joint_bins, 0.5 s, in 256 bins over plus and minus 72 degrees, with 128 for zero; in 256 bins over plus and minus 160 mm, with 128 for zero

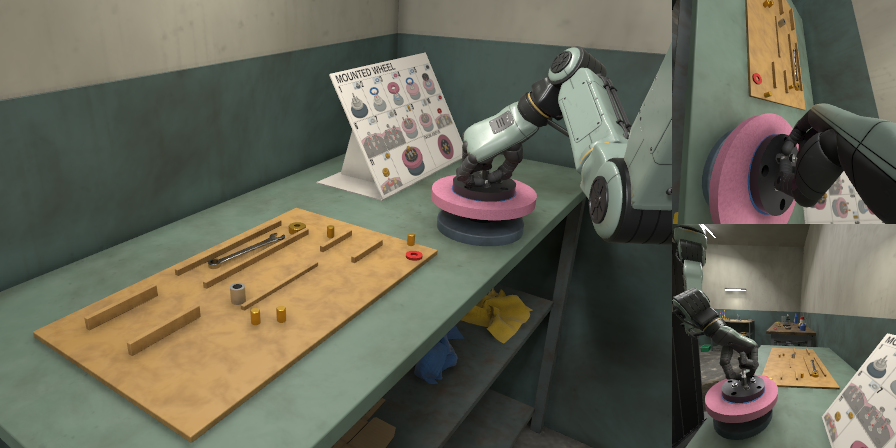R joints 40 20 92 36 -91 -103, 602 -280 102, 38 -31 -87, 50 86 -9, 0, tips 19 42 130, 25 67 130, 8 53 79, -14 50 70. Torso joints 734. Base. Camera -116 556 493, 75 -52 -41, -57 -82 0

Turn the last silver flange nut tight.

124 122 138 116 139 152 0 129 132 125 128 125 127 128 128 127 128 128 128 128 128 128 128
